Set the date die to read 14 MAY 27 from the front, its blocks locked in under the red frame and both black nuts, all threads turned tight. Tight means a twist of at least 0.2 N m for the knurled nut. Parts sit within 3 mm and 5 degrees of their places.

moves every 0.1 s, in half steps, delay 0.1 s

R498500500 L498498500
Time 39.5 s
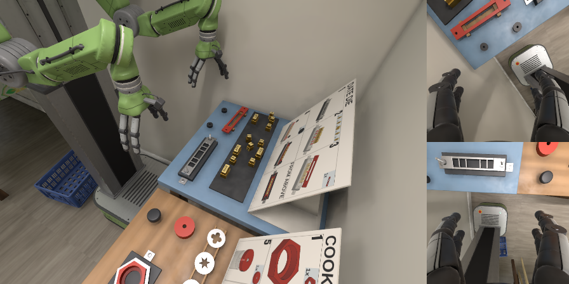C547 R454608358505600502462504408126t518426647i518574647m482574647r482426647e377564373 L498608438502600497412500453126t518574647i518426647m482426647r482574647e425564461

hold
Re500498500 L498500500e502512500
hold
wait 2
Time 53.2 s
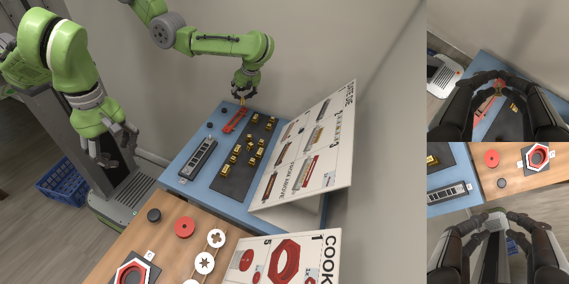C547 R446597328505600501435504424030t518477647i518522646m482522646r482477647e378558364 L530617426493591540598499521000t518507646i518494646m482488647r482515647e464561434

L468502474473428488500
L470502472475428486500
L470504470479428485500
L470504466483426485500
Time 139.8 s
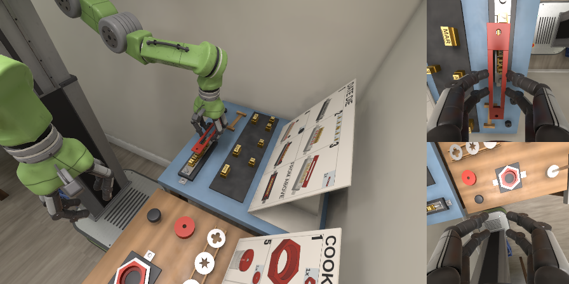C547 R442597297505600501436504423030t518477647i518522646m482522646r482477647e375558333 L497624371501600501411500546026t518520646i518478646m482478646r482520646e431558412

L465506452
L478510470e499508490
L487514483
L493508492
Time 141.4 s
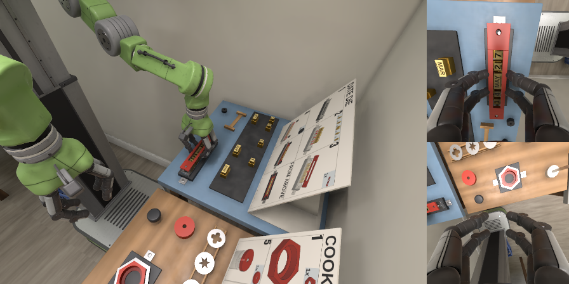C547 R442597297505600501436504423030t518477647i518522646m482522646r482477647e374558333 L491632363500600500411500545026t518520646i518478646m482478646r482520646e430559410

L498512502
L498516502
L498518502
L498518502
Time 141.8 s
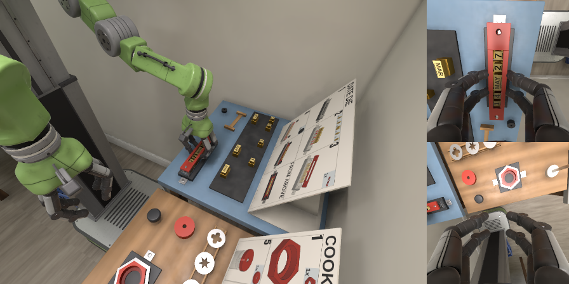C547 R441596298506600501436504423030t518477647i518522646m482522646r482477647e375558333 L491632363501600500411501545026t518520646i518478646m482478646r482520646e431560410

hold
L498518502
hold
L498516502
L498506502
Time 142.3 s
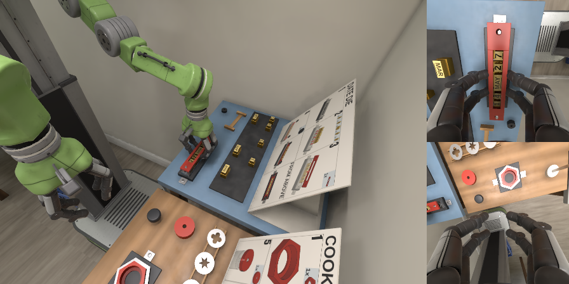C547 R441596298506600501436504423030t518477647i518522646m482522646r482477647e375558333 L491633363501600500411501545026t518520646i518478646m482478646r482520646e431560410

L498494502
L498484502
L498474502
L496470502
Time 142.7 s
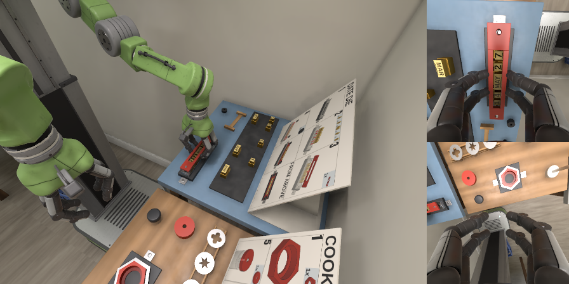C547 R442597297505600501436504423030t518477647i518522646m482522646r482477647e375558333 L491631363500600500411500545026t518520646i518478646m482478646r482520646e430559410

L496470500
L498482500
hold
L500500502
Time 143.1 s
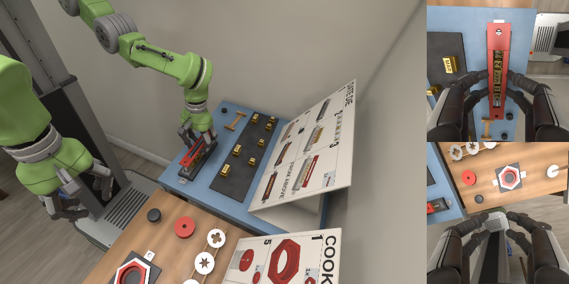C547 R442596297506600501436504423030t518477647i518522646m482522646r482477647e374558333 L491626363500600500411500545026t518520646i518478646m482478646r482520646e430557410

hold
hold
hold
L496498502
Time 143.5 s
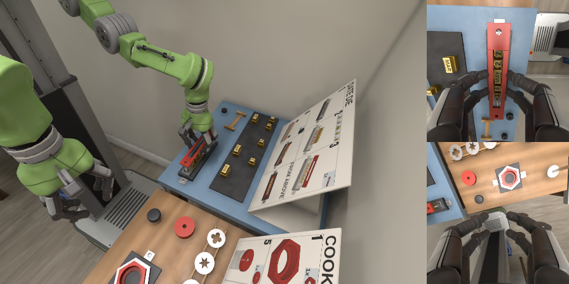C547 R442597297505600501436504423030t518477647i518522646m482522646r482477647e374558333 L491626363500600500410500545026t518520646i518478646m482478646r482520646e430557410

L496498502
hold
hold
L500506502
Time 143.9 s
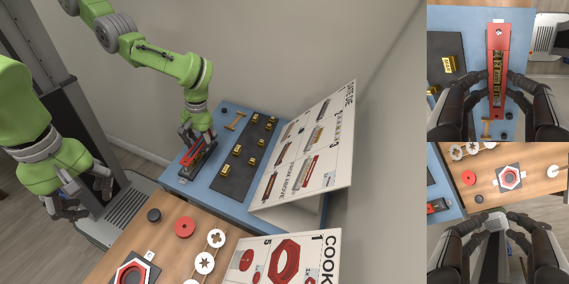C547 R442597297505600501436504423030t518477647i518522646m482522646r482477647e374558333 L491626363500600500410500545026t518520646i518478646m482478646r482520646e430557410

L500514502
L498514502
L498510500
L498510500
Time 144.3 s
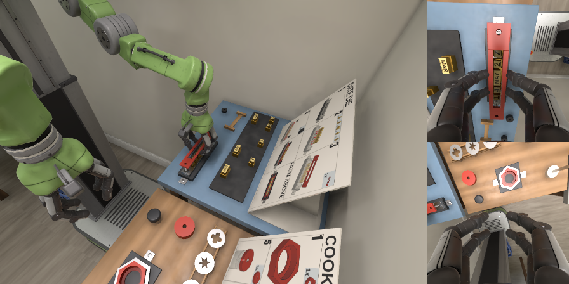C547 R442597297505600501436504423030t518477647i518522646m482522646r482477647e374558333 L491629363500600500410500545026t518520646i518478646m482478646r482520646e430558410

L498510500
L500510500
L500512500
L498512502
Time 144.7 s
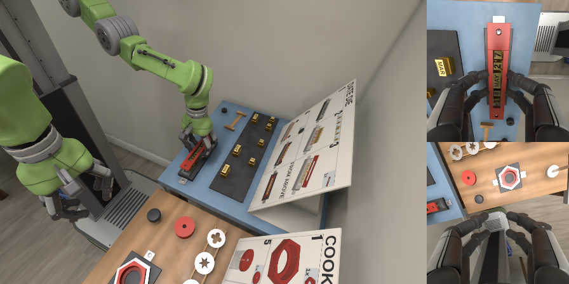C547 R442597297505600501436504423030t518477647i518522646m482522646r482477647e374558333 L491631363500600500411500545026t518520646i518478646m482478646r482520646e431559410

L498512502
L498514502
L498518502
L498518502
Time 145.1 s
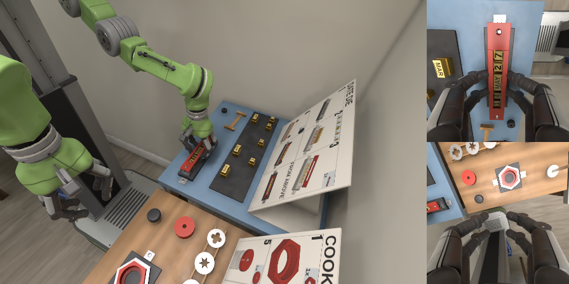C547 R441596298506600501436504423030t518477647i518522646m482522646r482477647e375558333 L491632363501600500411501545026t518520646i518478646m482478646r482520646e431559410

hold
hold
L498506502
L498494502
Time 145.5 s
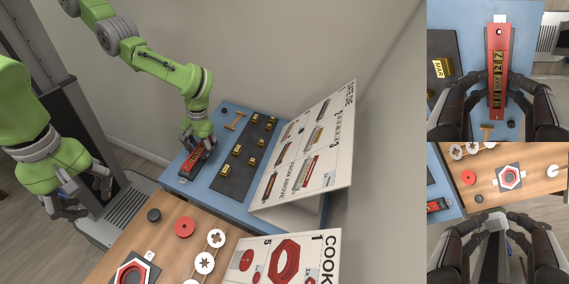C547 R441596298506600501436504423030t518477647i518522646m482522646r482477647e375558333 L491632363500600500411501545026t518520646i518478646m482478646r482520646e431559410

L498484502
L498474502
L496468502
L496470502
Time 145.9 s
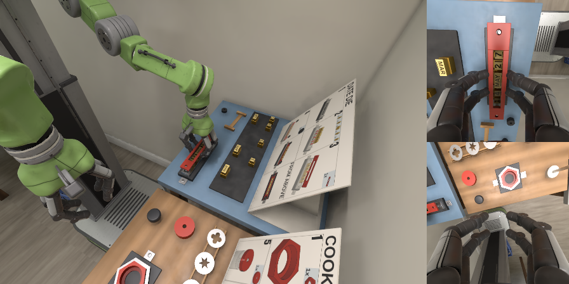C547 R442597297505600501436504423030t518477647i518522646m482522646r482477647e374558333 L491629363500600500410500545026t518520646i518478646m482478646r482520646e430558410

hold
L500494500
L500498500
hold
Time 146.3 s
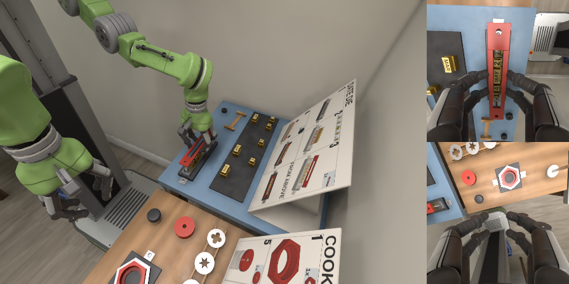C547 R442597297505600501436504423030t518477647i518522646m482522646r482477647e374558333 L491626363500600500410500545026t518520646i518478646m482478646r482520646e430557410

L498500502
L498506502
L498514502
L498516502
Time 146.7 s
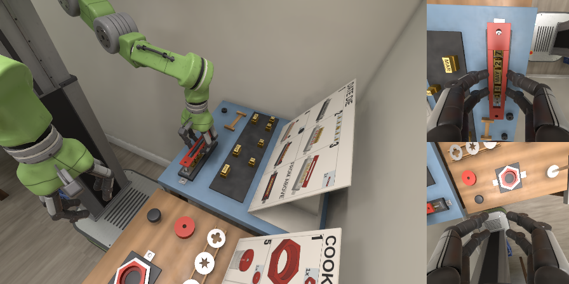C547 R442597297505600501436504423030t518477647i518522646m482522646r482477647e374558333 L491627363500600500411500545026t518520646i518478646m482478646r482520646e430558410

L498512500
L498510500
L498510500
L498512502
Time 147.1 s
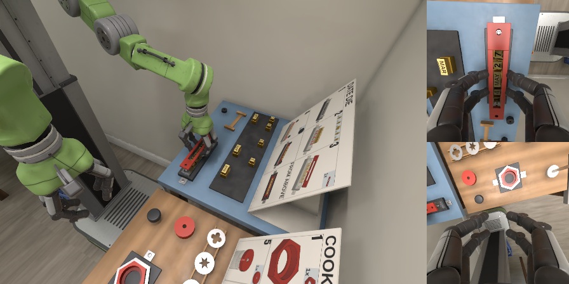C547 R442597297505600501436504423030t518477647i518522646m482522646r482477647e374558333 L491630363500600500410500545026t518520646i518478646m482478646r482520646e430559410

L498512502
L498512502
L498512500
L498512500
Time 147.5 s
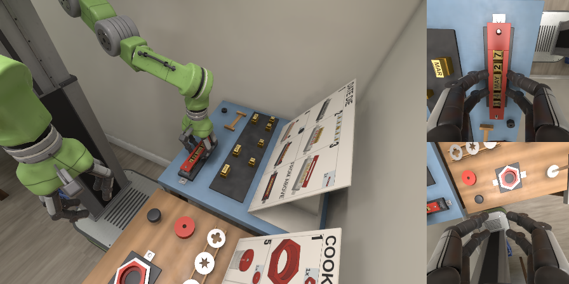C547 R442597297505600501436504423030t518477647i518522646m482522646r482477647e374558333 L491633363500600500410500545026t518520646i518478646m482478646r482520646e431560410

L498510500
hold
hold
L498500502
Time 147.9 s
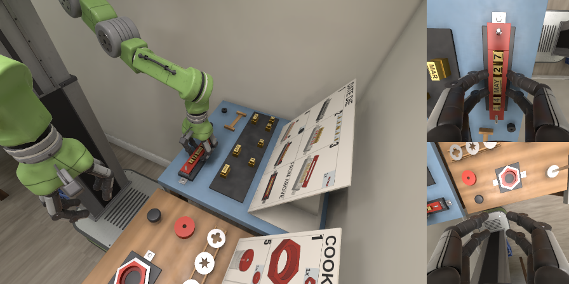C547 R442597297505600501436504423030t518477647i518522646m482522646r482477647e374558333 L491635363500600500411500545026t518520646i518478646m482478646r482520646e431560410

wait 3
Lt500491497i500514496m500513496r500486495
L498500502500502500500t500499500i500501500m500501500r500499500
Lt500501500i500499500m500499500r500501500
L498500502500498500500t500501500i500499500m500499500r500501500
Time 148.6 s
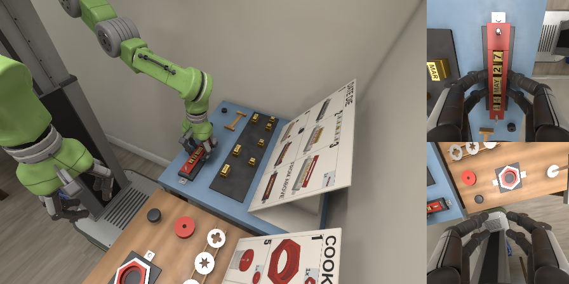C547 R442597297505600501436504423030t518477647i518522646m482522646r482477647e374558333 L491635363500600500411500545029t518522647i518476646m482477646r482522647e431560410

L500498502t500502500i500499500m500499500r500501500
L500492502t500502500i500498500m500498500r500502500
L500472502t500503500i500497500m500497500r500503500
L500450506496498502500i500499500m500498500
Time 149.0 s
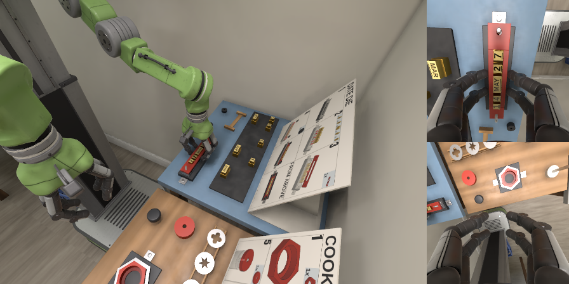C547 R442597297505600501436504423030t518477647i518522646m482522646r482477647e374558333 L491633363500600500410500544034t518524647i518474647m482474646r482524647e430559410

L504438532486488507500t500502500i500499500r500503500
L512438561475476510500
L518458587467470512500t500501500
L521480605465468513500
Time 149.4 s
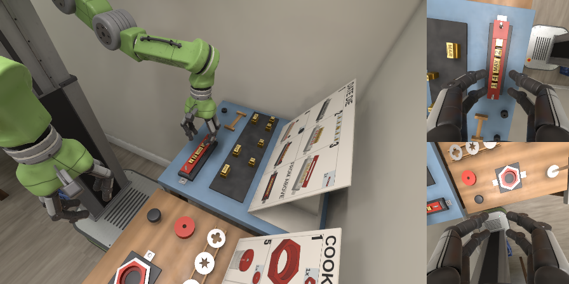C547 R442597297505600501436504423030t518477647i518522646m482522646r482477647e374558333 L493621374495598483405501531037t518526647i518473647m482473646r482527647e427556418

L522494611463466511500
L520498607462468507500
L517510597466470504500
L514524579470472502500
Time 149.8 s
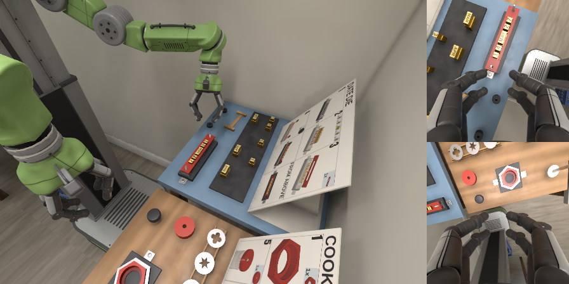C547 R442597298505600501436504423030t518477647i518522646m482522646r482477647e374558333 L498621396497589455400500507037t518527647i518473647m482473646r482527647e423557426

L508536552478478500500
L502538526484486499500
L499536510492492501500
L498528502496494498500
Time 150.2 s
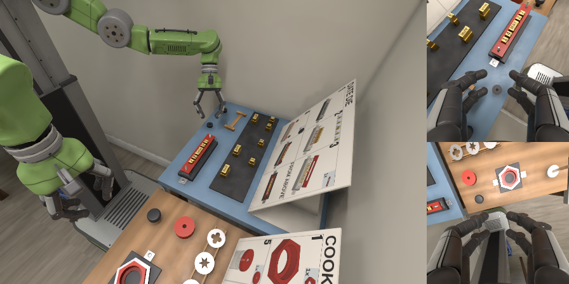C547 R442597298505600501436504423030t518477647i518522646m482522646r482477647e374558333 L500628403502582443400499495037t518527647i518473647m482473646r482527647e423561429

L498516500
hold
hold
hold
hold
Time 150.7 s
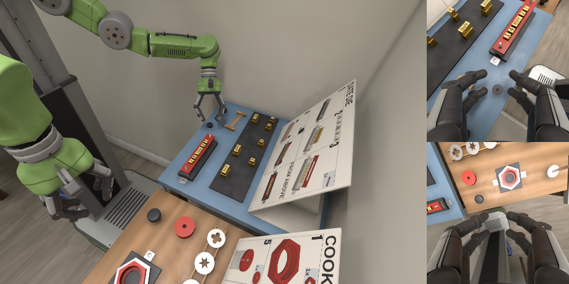C547 R442597297505600501436504423030t518477647i518522646m482522646r482477647e374558333 L500630403504582443400500493037t518527647i518473647m482473646r482527647e423562429

hold
L498498498
hold
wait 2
L498512498
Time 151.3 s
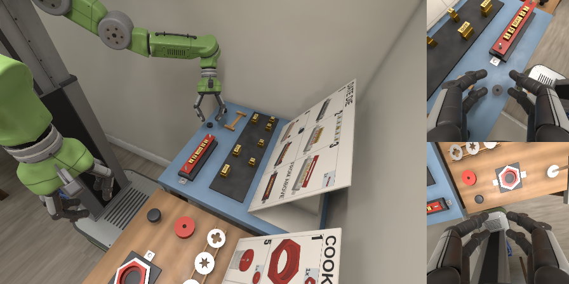C547 R442597297505600501436504423030t518477647i518522646m482522646r482477647e374558333 L500630402504582443400500493037t518527647i518473647m482473646r482527647e423562429

L498524498
L498528498
L500528500
L498524500500500500500
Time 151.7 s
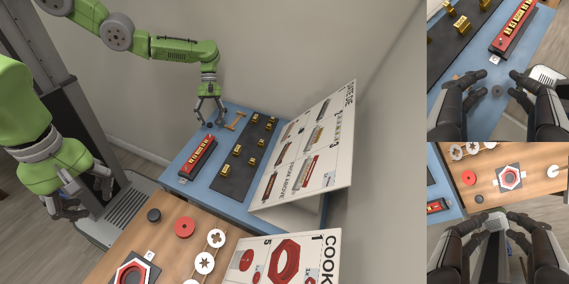C547 R442597297505600501436504423030t518477647i518522646m482522646r482477647e374558333 L500636402504582443400500494037t518527647i518473647m482473646r482527647e424563429

L498514500
L498508500
hold
hold
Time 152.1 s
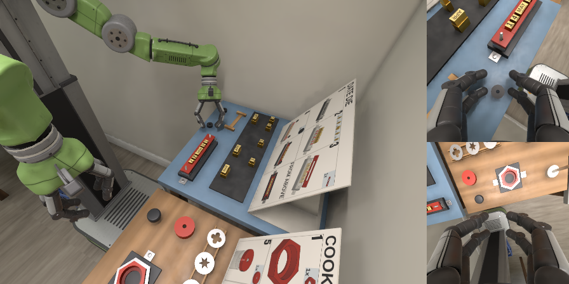C547 R442597297505600501436504423030t518477647i518522646m482522646r482477647e374558333 L500639402504582443400500493037t518527647i518473647m482473646r482527646e425564429

Lt500497500i500503500m500502500r500497500
Lt500492500i500508500m500508500r500492500
Lt500497500i500502500m500502500r500497500
Lt500495498i500507498m500507498r500492498
Lt500491497i500514496m500513496r500486496
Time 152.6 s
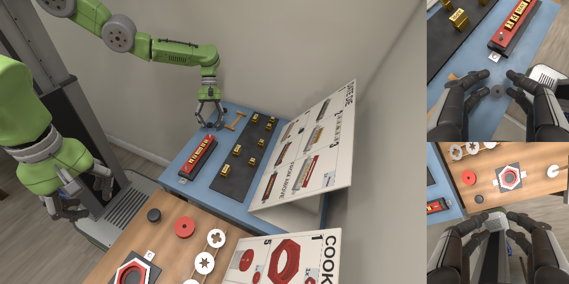C547 R442597297505600501436504423030t518477647i518522646m482522646r482477647e375558333 L500639402503582443400500493027t518521647i518478647m482478646r482523646e425564429

Lt500487496i500519494m500518494r500481494
Li500514495
Lt500496498i500507497
Lt500499500
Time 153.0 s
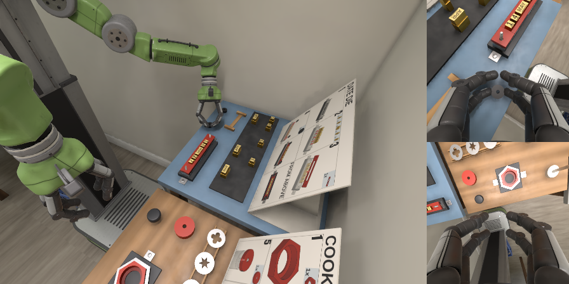C547 R442597297505600501436504423030t518477647i518522646m482522646r482477647e374558333 L500639402504582443400500494000t518509643i518495641m482483645r482518645e425564429

Li500501500
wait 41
L498498500500502500500
hold
L498498500500500500500
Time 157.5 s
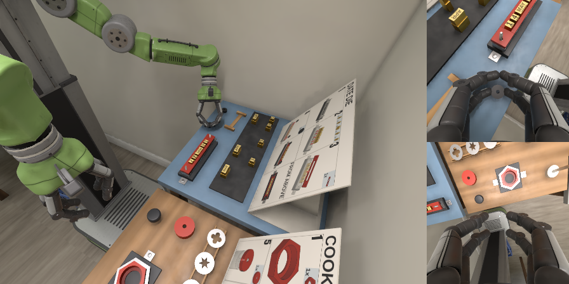C547 R442597297505600501436504423030t518477647i518522646m482522646r482477647e374558333 L500639402503582443400500494000t518509643i518495641m482483645r482518645e425564429

L498498500500498500500
hold
L498494500
Re500498500 L498470502e494500498
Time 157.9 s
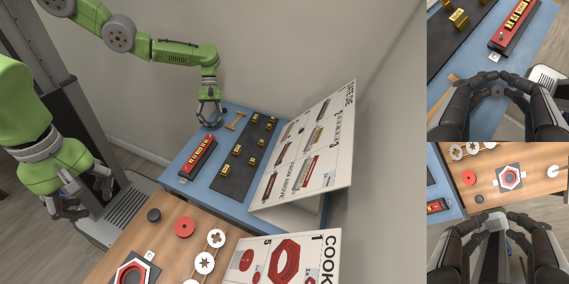C547 R442597297505600501436504423030t518477647i518522646m482522646r482477647e374558333 L500638402503582443400500494000t518509643i518495641m482483645r482518645e424564429

L498440498500504500500
L490418479500512500500
L483416455500518500500
L475442424498524500500
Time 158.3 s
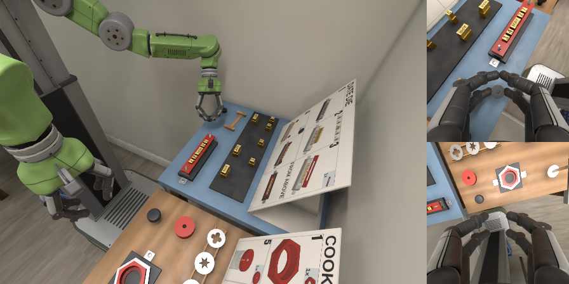C547 R442597298505600501436504423030t518477647i518522646m482522646r482477647e374557333 L499625399501582443400500499000t518509643i518495641m482483645r482518645e422560428

L469476398498526502500
L466494388498526502500
L466498386498528500500
L464498386498528500500
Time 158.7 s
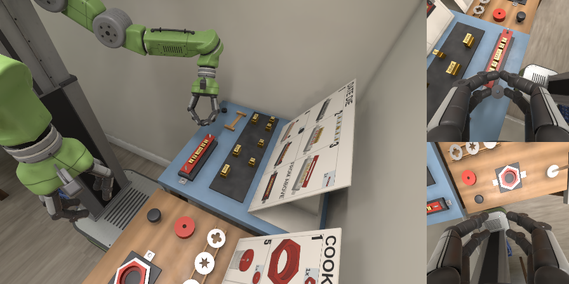C547 R442597297505600501436504423030t518477647i518522646m482522646r482477647e375557333 L492620378490582444402500517000t518509643i518495641m482483645r482518645e423559424

L462498388498526500500
L464498392498524500500
L467498400498524500500
L472500420498518500500
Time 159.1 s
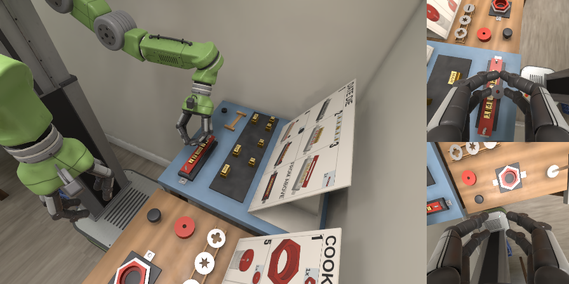C547 R442597297505600501436504423030t518477647i518522646m482522646r482477647e374557333 L484620354479582447407500536000t518509643i518495641m482483645r482518645e428559418

L480504441498512500500
L487510461498508500500
L490514477
L495510490500502500500
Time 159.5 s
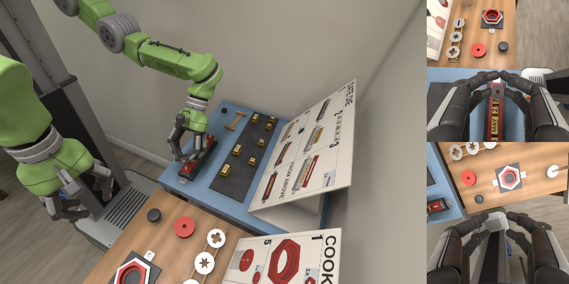C547 R442597297505600501436504423030t518477647i518522646m482522646r482477647e374557333 L481622342474582449410500544000t518509643i518495641m482483645r482518645e431559414

hold
hold
hold
hold
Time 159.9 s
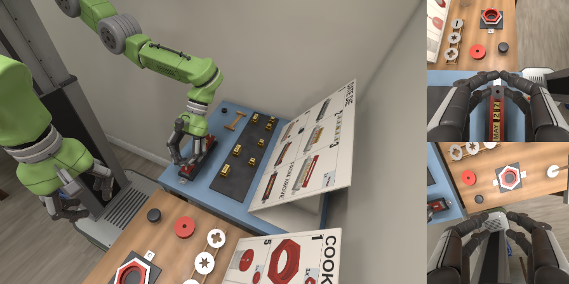C547 R442597297505600501436504423030t518477647i518522646m482522646r482477647e374557333 L480623342474582449411500545000t518509643i518495641m482483645r482518645e431559413

L498502498
L498508498
L498510498
L500510500
L500508500
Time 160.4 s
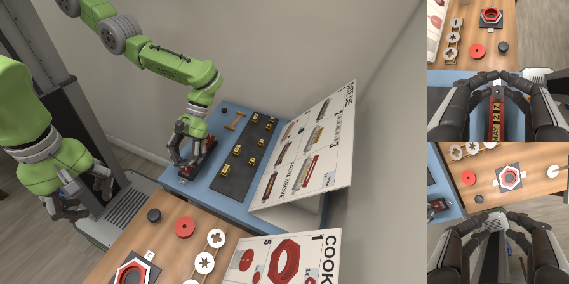C547 R442597297505600501436504423030t518477647i518522646m482522646r482477647e374557333 L480625341474582449411499545000t518509643i518495641m482483645r482518645e432560413

L498508502
L498508502
L498508502
L498506500
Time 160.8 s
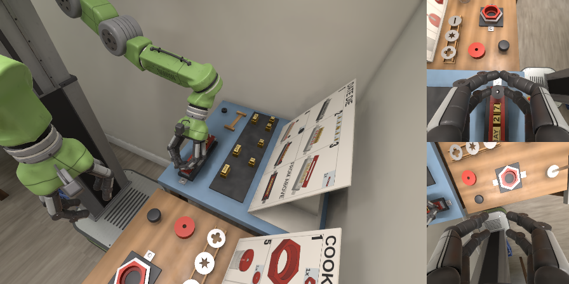C547 R442597297505600501436504423030t518477647i518522646m482522646r482477647e374557333 L480627341474582449411499545000t518509643i518495641m482483645r482518645e432560413

L498506500
L498506502
L498506502
hold
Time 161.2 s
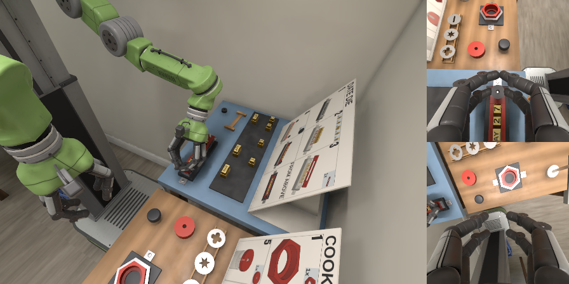C547 R442597297505600501436504423030t518477647i518522646m482522646r482477647e374557333 L480628341474582449411500545000t518509643i518495641m482482645r482517645e432561413

hold
L475500490
L460500479t500502501i500498501m500511497r500489497
L486500469498500500500t500506502i500492503m500506499r500498500
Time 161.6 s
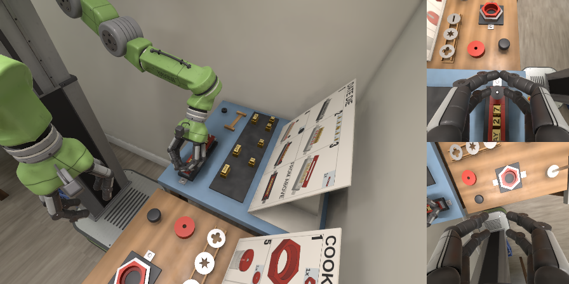C547 R442597298505600501436504423030t518477647i518522646m482522646r482477647e374557333 L478628340475582449411500545000t518509643i518495641m482480645r482512644e430561413

L527500478t500508503i500488505m500501501r500508504
L547496517i500489504
L542498557m500496502
L505500566r500496499
